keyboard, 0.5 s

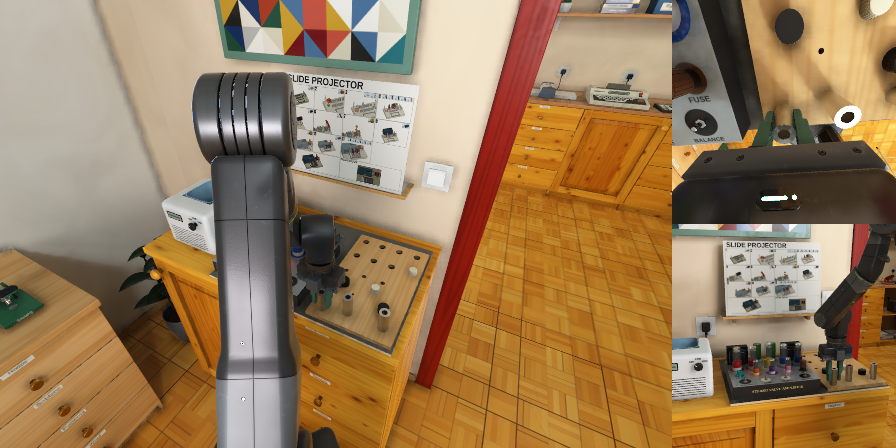R -37 640 555, 0 100 0, 89 0 -46, 26. Base. Camera 689, 0 58 81, 100 0 0

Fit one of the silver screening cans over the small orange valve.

> a6 r36 w6 x26
